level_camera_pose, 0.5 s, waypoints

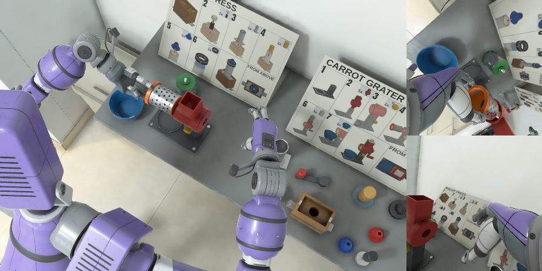R 113 1149 438, -23 86 46, 28 -39 88, 80, tips 15 -1 125, 24 95 126, 6 94 125, -10 40 66. L -169 1205 580, 85 0 -53, 0 -100 0, 66, tips 14 -8 125, 24 -88 125, 7 -89 125, -10 -43 56. Base. Camera 1369, -1 94 34, 100 1 0
R528787360477586546528461588080t500500500i500500500m500500500r500500500 L458801395585500447500400500066t500500500i500500500m500500500r500500500 B500500500

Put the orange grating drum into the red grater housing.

R569811348494598518537485592080 L458801395585500447500400500051t502464493i498519498m500519497
